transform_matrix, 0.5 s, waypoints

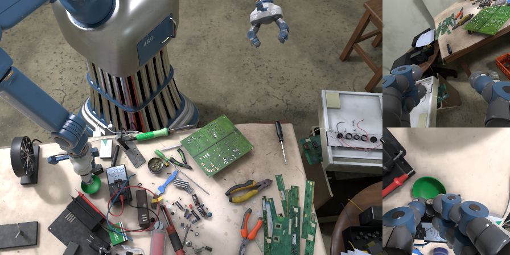R 317 -484 66, 6 -5 -100, -77 64 -7, 7, tips 0 -37 122, 15 -6 108, -15 -8 109. L 497 213 154, 67 -65 -37, -74 -52 -42, 60, tips 0 42 116, 16 -40 117, -15 -40 117. Camera 826 -655 1196, -27 37 -89, 78 62 2
right matrix: -0.640 -0.766 0.057 0.317 -0.768 0.638 -0.048 -0.484 0.001 -0.075 -0.997 0.066; gripper: 0.007; thumb: 0.000 -0.037 0.122; index: 0.015 -0.006 0.108; middle: -0.015 -0.008 0.109
left matrix: -0.080 -0.742 0.665 0.497 -0.555 -0.521 -0.649 0.213 0.828 -0.421 -0.370 0.154; gripper: 0.060; thumb: 0.000 0.042 0.116; index: 0.016 -0.040 0.117; middle: -0.015 -0.040 0.117

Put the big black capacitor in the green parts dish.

right matrix: -0.640 -0.766 0.058 0.319 -0.768 0.638 -0.050 -0.485 0.001 -0.077 -0.997 0.036; gripper: 0.000; thumb: 0.000 -0.029 0.121; index: 0.014 -0.009 0.105; middle: -0.014 -0.011 0.106
left middle: -0.015 -0.041 0.117
